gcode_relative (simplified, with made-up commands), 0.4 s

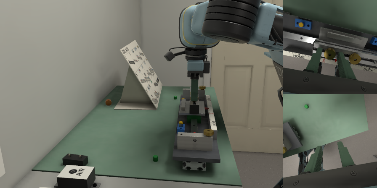R 370 -380 1067, 0 0 -100, -13 -99 0, 36. L 412 81 1002, 1 0 -100, -1 -100 0, 36. Base. Camera 428 964 1268, 17 -94 -28, -98 -17 -3

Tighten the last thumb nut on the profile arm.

T2 G91 G1 X-0.2 Y0.0 Z-0.5 A0.0 B0.0 C22.3 S0.1
